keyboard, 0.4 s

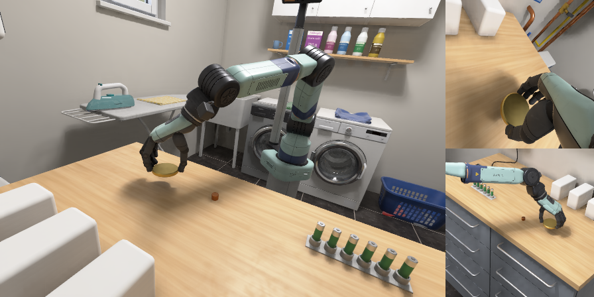R -115 259 468, 0 100 0, -100 0 -9, 60, tips 15 10 124, 21 86 125, 4 85 126, -12 80 122, -27 81 109. Camera 313, 4 38 92, 99 -11 0

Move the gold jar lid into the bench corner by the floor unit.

> a66 w64 e9 x15
